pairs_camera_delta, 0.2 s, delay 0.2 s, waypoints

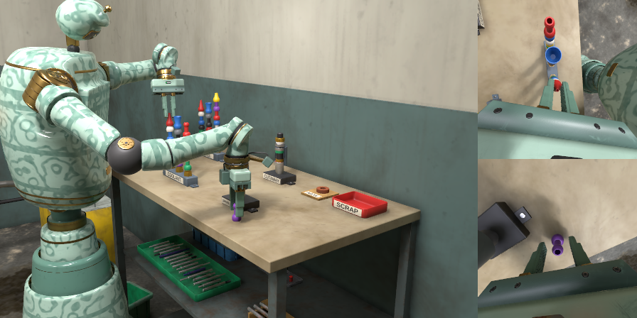R -6 137 1317, 0 97 25, 29 24 -93, 44. L -243 -157 1683, 8 99 -6, -96 6 -28, 15. Base. Camera 1347, -1 -97 -25

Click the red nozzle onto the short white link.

R: position x=+0 y=+1 z=+0 rotation rx=-0.7 ry=+0.5 rz=+0.1 grip=-40 | L: position x=+0 y=+1 z=+0 rotation rx=+0.1 ry=+0.2 rz=+0.6 grip=+30 | base forward=+0 left=+0 turn_left=+0.0
